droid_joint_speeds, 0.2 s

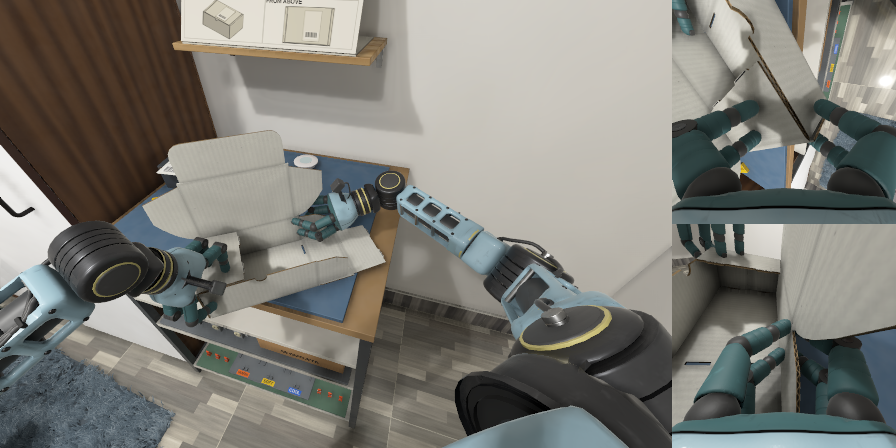R joints 27 50 -24 79 125 -65 -1, 556 -228 65, 33 90 -28, 94 -29 18, 0, tips 19 1 128, 19 14 129, -19 8 129, -19 -5 130. L joints 67 27 -69 106 61 -78 23, 494 -21 76, 32 -38 -87, -56 66 -49, 51, tips 19 36 119, 19 -31 116, -19 -32 117, -19 33 117. Torso joints 601. Base. Head -33 43. Camera 121 -45 506, 61 -40 -68, -54 -84 0

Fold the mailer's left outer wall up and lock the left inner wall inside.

[0.00, 0.00, 0.00, 0.00, 0.00, 0.00, 0.00, 1.00, 0.000, 0.000, 0.000, 0.000, 0.000, 0.000, 0.000, 0.000, 0.000, 0.000, 0.000, 0.000, 0.01, -0.02, -0.01, -0.03, 0.01, -0.02, -0.02, 0.46, 0.000, 0.000, 0.000, 0.000, -0.023, 0.010, 0.000, -0.013, 0.006, 0.000, 0.000, 0.000, 0.000, 0.000, 0.000, 0.00, 0.00, 0.00]
